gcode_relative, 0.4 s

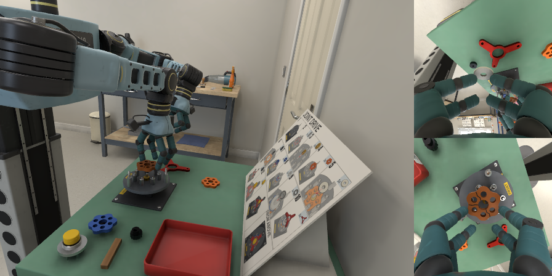R 384 -19 103, -3 -5 -100, -90 43 0, 50, tips 19 -32 131, 19 34 132, -19 24 130, -19 -21 130. L 345 170 119, -18 -43 -88, 92 -39 0, 17, tips 19 17 109, 19 -16 109, -19 -13 107, -19 13 108. Base. Camera 647 -584 403, -20 92 -34, 97 24 9

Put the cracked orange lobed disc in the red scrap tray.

T1 G91 G1 X61.6 Y-66.9 Z4.1 A1.1 B-0.5 C0.0 S35.6
T2 G91 G1 X0.0 Y0.0 Z0.0 A0.0 B0.0 C0.0 S1.7
